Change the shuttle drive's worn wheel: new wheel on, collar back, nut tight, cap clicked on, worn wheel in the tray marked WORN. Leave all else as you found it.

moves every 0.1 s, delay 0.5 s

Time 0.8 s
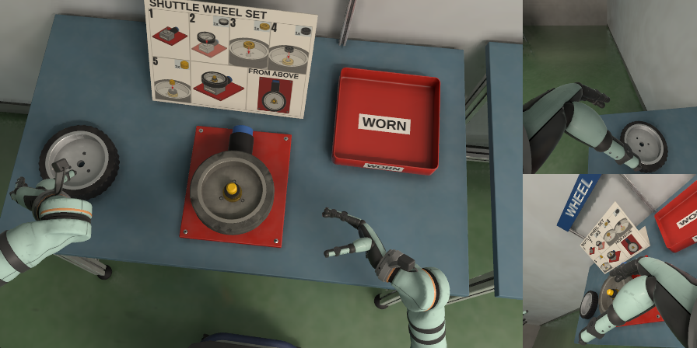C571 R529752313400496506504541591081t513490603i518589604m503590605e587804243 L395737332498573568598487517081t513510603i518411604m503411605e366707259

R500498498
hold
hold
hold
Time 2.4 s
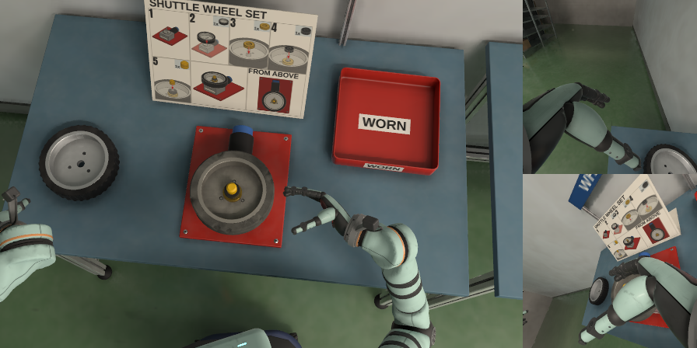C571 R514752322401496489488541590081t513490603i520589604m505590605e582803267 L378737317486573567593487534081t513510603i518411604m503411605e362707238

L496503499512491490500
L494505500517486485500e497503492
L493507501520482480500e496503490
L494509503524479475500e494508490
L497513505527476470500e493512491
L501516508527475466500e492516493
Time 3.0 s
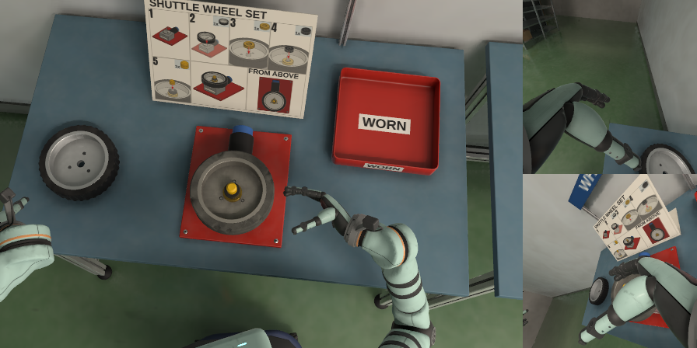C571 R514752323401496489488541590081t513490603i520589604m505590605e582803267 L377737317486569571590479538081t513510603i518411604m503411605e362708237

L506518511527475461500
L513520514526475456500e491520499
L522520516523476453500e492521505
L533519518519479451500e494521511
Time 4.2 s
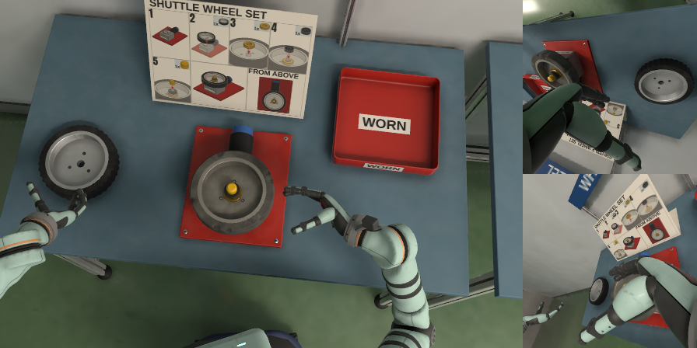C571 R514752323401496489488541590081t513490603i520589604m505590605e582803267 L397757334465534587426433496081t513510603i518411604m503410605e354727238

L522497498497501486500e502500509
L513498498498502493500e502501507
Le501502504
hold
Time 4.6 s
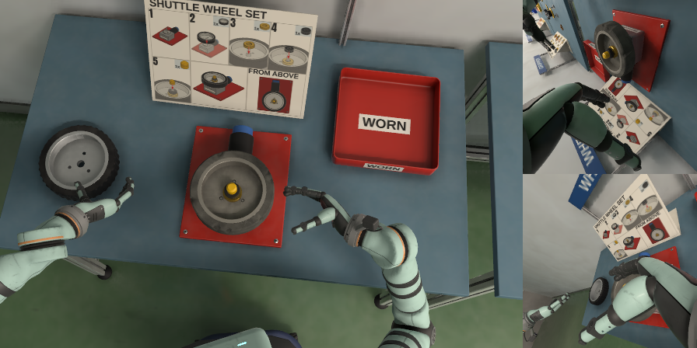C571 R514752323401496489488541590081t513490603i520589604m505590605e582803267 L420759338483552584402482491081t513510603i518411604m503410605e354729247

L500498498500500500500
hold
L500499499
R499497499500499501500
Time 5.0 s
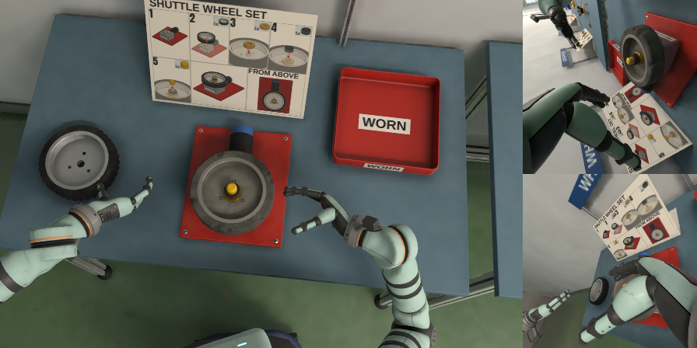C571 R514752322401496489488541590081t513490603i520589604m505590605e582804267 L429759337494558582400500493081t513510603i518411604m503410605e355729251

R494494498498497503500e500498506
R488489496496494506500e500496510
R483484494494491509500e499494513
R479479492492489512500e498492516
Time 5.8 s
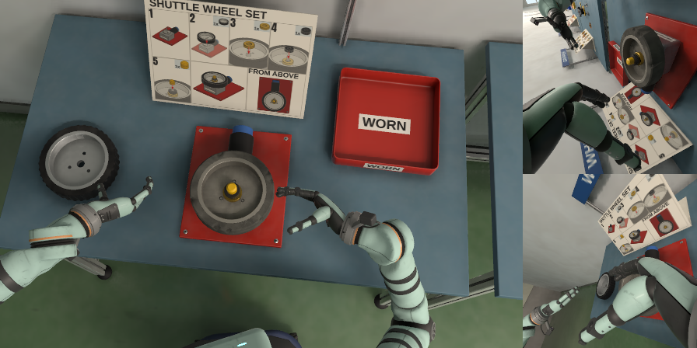C571 R510748321402489482479544587081t513490603i520589604m506590605e582802269 L429759337494558582400500493081t513510603i518411604m503410605e355729251

R472464495468479516500e495477529
R473464500462479514500e495473529
R473466507456480512500e495470529
R472470517451482509500e494466528
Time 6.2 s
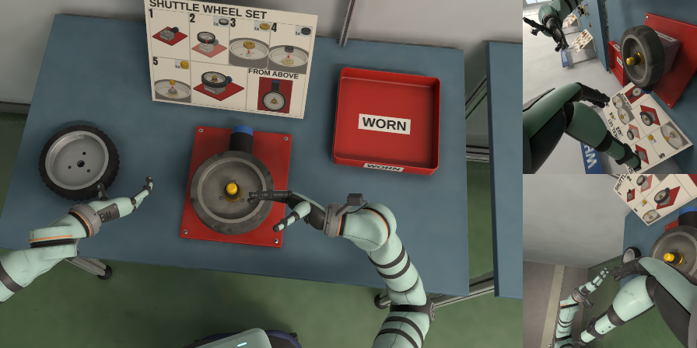C571 R499736318414462466450553568081t513490603i520589604m506590605e581797278 L429759337494558582400500493081t513510603i518411604m503410605e355729251

R470475527447485506500e493463527
R469483537443488503500e493459524
R470494547439492501500e494457521
R476501551439497501500e495458518
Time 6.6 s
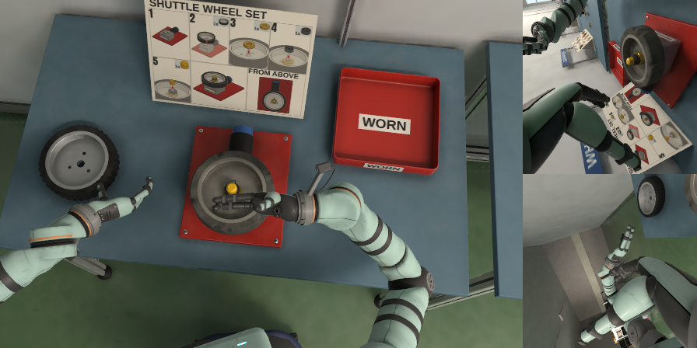C571 R487719317437427473423561516081t513490603i520589604m506590605e579787291 L428759337494558582400500493081t513510603i518411604m503410605e355729251

R487502547442501504500e496467512
R497500537446503508500
R501504528449504508500
R501513521450504506500e497489504
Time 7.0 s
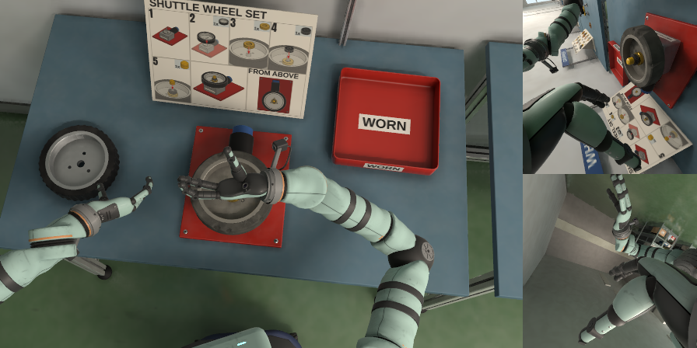C571 R474710334444422527421540453081t513490603i520589604m506590605e576771303 L428759337494558582400500493081t513510603i518411604m503410605e355729251

R501520516450504504500e495491504
R502525510451505501500e497489503
R505526503454506498500e499486502
R505531496455506496500e498483503
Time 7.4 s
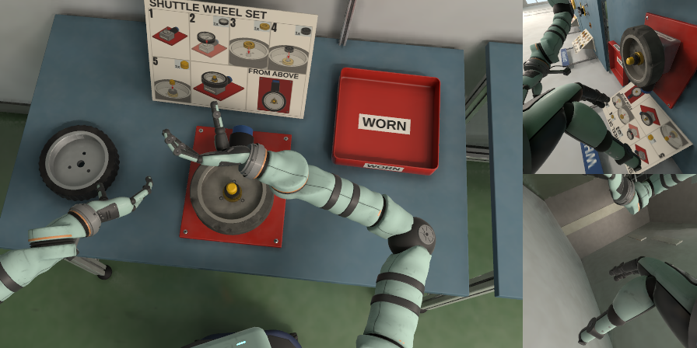C571 R468713355450465579420483442081t513490603i520589604m506590605e573757308 L428759337494558582400500493081t513510603i518411604m503410605e355729251

R503537493455508493500e496479504
R504538491456509490500
R508534489460511489500
R511529486465512489500
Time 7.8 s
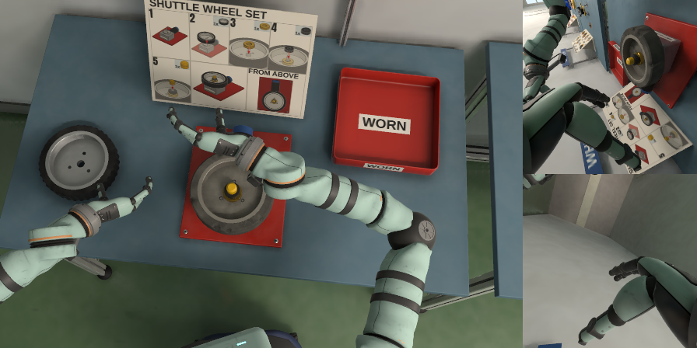C571 R469726362457528586419447476081t513490603i520589604m506590605e572752310 L428759337494558582400500493081t513510603i518411604m503410605e355729251

R512522485470511490500
R512516485474510491500
R512511486479509491500
R511507488484508492500e495491501
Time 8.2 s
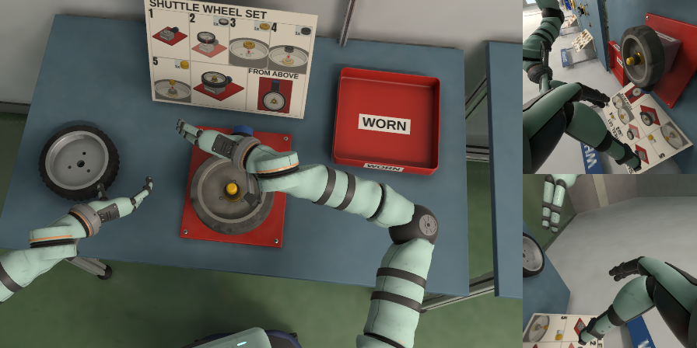C571 R471744358472580553413456522081t513490603i520589604m506590605e571744311 L428759337494558582400500493081t513510603i518411604m503410605e355729251

R509504491489506494500 L501498499
R506502493493504496500
R504500496496502498500
R502499498
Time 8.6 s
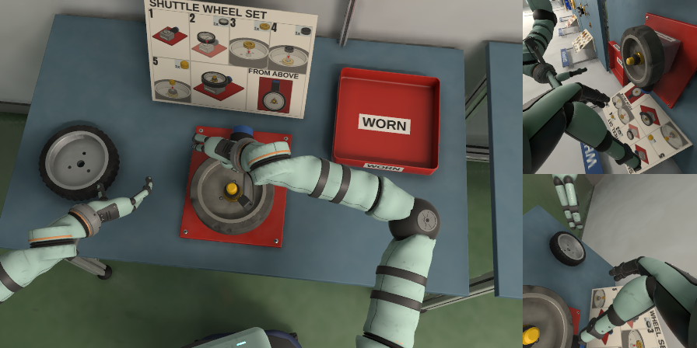C571 R477755351491598516415485551081t513490603i520589604m506590605e569735312 L428759337494558582400500493081t513510603i518411604m503410605e355729251

hold
hold
hold
hold
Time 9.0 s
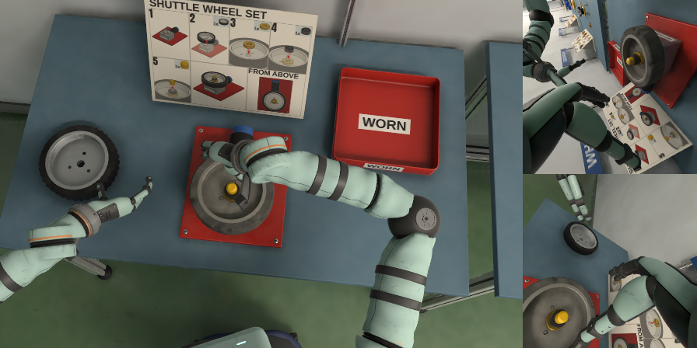C571 R480757347500600501419500559081t513490603i520589604m506590605e568731312 L428759337494558582400500493081t513510603i518411604m503410605e355729251

R501498498
R501497498
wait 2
R501512498t500501500i500497501m500499500 L501512499t500499500i500501500m500501500
R501527498t500506501i500491501m500493500 L501527498t500494501i500506501m500507500
R502539499t500511501i500486501m500488500 L501538498t500489501i500511501m500512500
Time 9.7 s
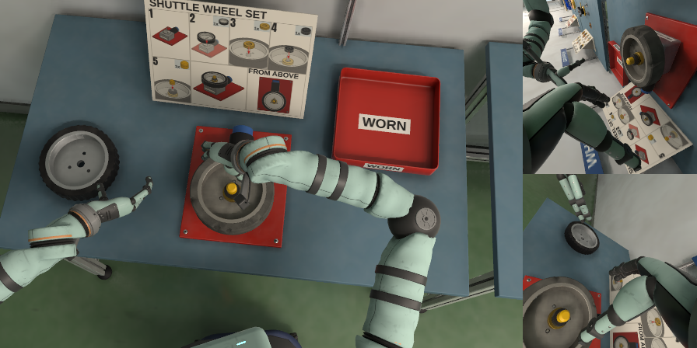C571 R480757347500600500419500559081t513490603i520589604m506590605e568731312 L428759337494558582400500493081t513510603i518411604m503410605e355729251

R501546499500500501500t500515501i500488500m500488500 L502545498t500485501i500514501m500512500
R501540499t500513500i500490500m500488500 L502539498t500488500i500511500m500512500
R501528498t500505500i500496500m500495500 L501527498501499500500t500488500i500507500m500503500
R501514498t500505500i500496500m500495500 L501514498t500499500i500500499m500501500
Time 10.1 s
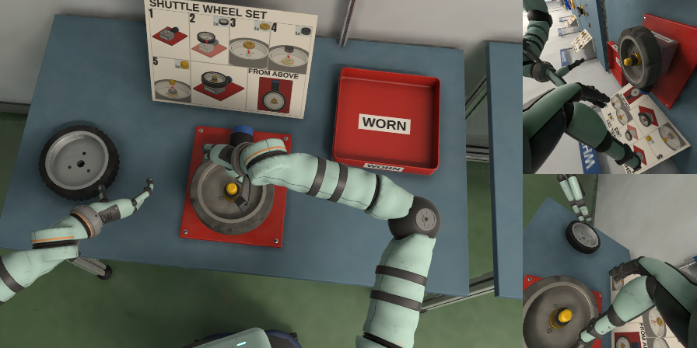C571 R480761346500600500419500559081t513490603i520587605m506589605e568732312 L428763337494558582400500493081t513510604i518412605m503411605e355730251

R501503498500500500500t500505500i500499500m500498500 L501503498500500500500t500494500i500503500m500502500
Rt501518498i500493499m500492499 Lt500502500i500501500
Rt500502500i500499500m500498500 Li500501500
Rt500497500m500499500
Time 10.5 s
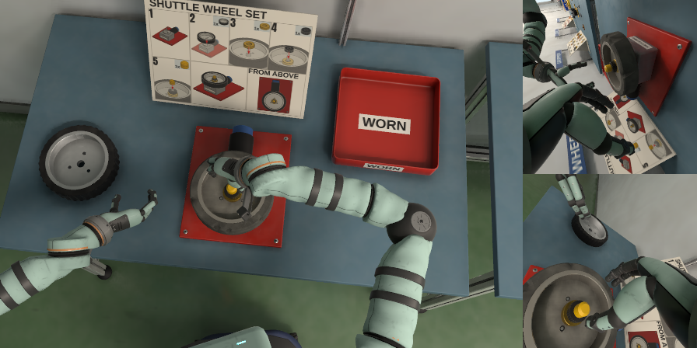C571 R481779347500600500419500559055t513506605i520572606m505574605e570743311 L429781337495557582400500493056t513495605i518427606m504426605e355741252

hold
hold
L501497498
hold
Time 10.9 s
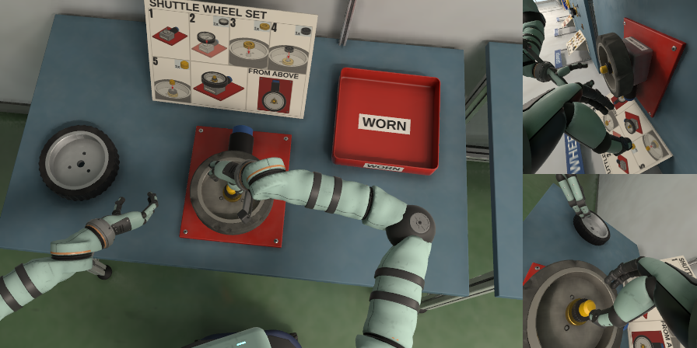C571 R481781346500600500419500559040t513516604i520567605m505569605e570746311 L429783337494557582400500493050t513491605i518429605m504427605e355744252

hold
hold
R503509501t500501500
R505519503t500509500i500496500m500496500
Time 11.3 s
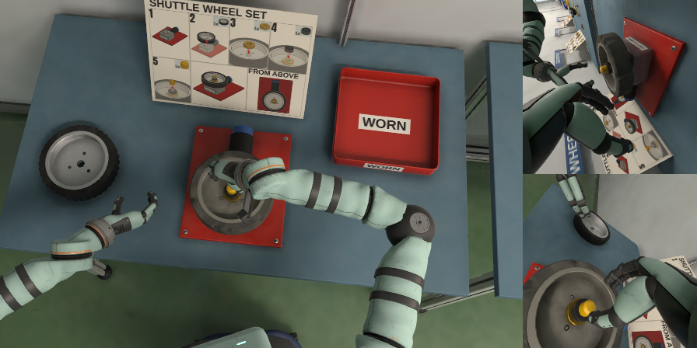C571 R481782346500600500419500559047t513510604i520569605m505569605e570746311 L429783337494557582400500493052t513493605i518429605m504428605e355744252

R505520503t500502500i500498500m500498500
R504518501t500507500i500496500m500497500
R502516500t500499500i500499500
R501513499t500502500i500497500m500497500
R500507499t500506500i500493500m500492500
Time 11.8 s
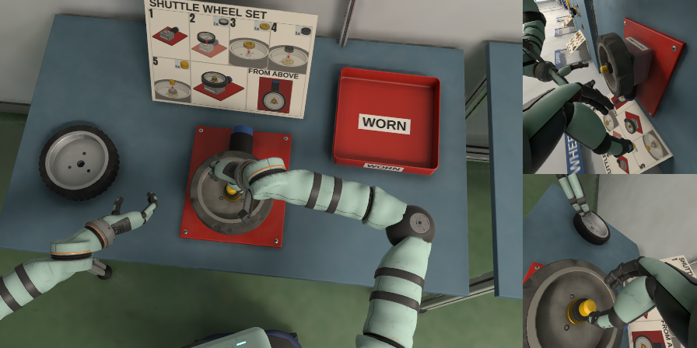C571 R481783347500600500419500559047t513510604i520569605m505569605e570747311 L428783336494557582400500493052t513493605i518429605m504428605e355744252

R501502499t500511500i500488500m500488500
Rt500511500i500487500m500488500
Rt500503500i500496500m500497500
Rt501508497i500496498m500497498
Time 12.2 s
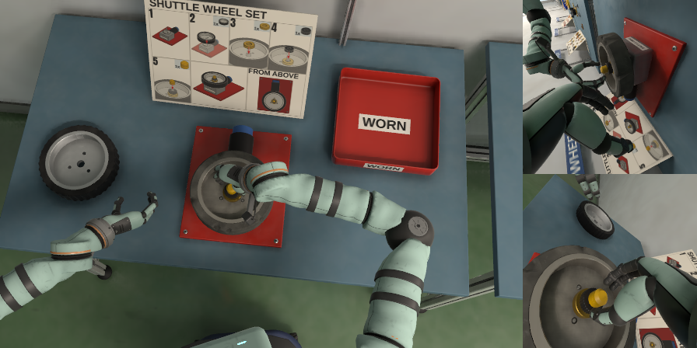C571 R482792348500600500419500559038t513515605i520566606m505566605e571752310 L429783337494557582400500493052t513493605i518429605m504428605e355744252

Rt502520493i499490496m499492496
Rt503529487i498485494m499487494
Rt503527488
R500497499t504527488i497484494m500488495
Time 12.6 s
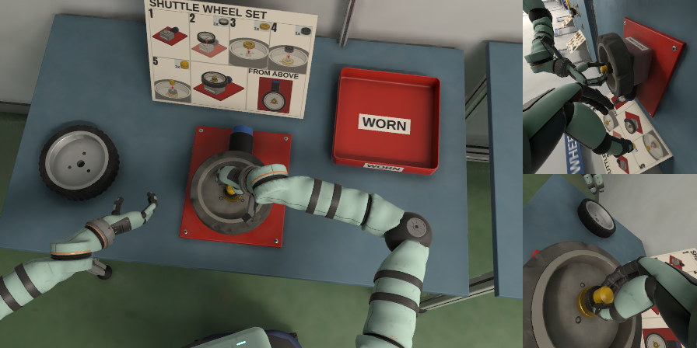C571 R482795348500600500419500559020t513523605i520556606m505555605e571754310 L429783336494557582400500493052t513493605i518429605m504428605e355744252

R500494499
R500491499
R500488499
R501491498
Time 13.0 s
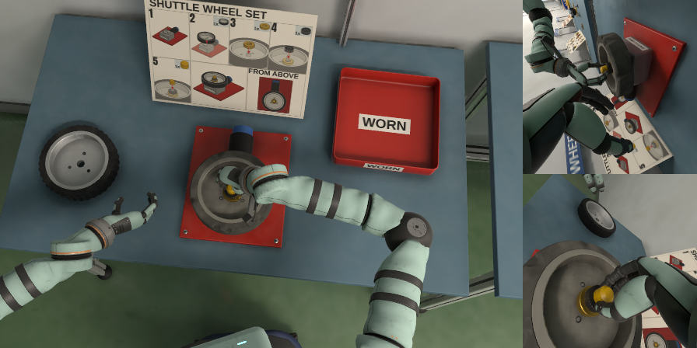C571 R482795348500600500419500559015t512526604i520555605m505553604e571754310 L429783337494557582400500493052t513493605i518429605m504428605e355744252

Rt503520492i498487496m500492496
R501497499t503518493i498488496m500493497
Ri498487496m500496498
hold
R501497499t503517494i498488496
